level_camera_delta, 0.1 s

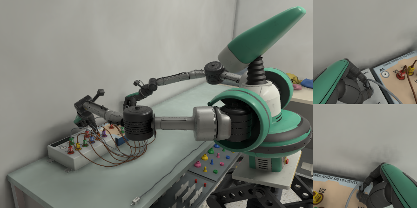R -160 538 1352, -34 89 -31, -70 -2 71, 2, tips 16 35 124, 16 58 125, 6 45 63, -10 43 56, -22 42 51. L -293 525 1118, 32 88 34, 77 -3 -64, 2, tips 15 -34 124, 16 -57 125, 7 -44 64, -10 -43 57, -22 -42 52. Base. Camera 1419, 1 34 94, 100 -2 0

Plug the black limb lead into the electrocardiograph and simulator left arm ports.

R499501501507500493498t501510497i501490496m500500500r500499500l500500500 L500501501492500507498t501488497i502511496m500499499r500500499l500500500 B500500500
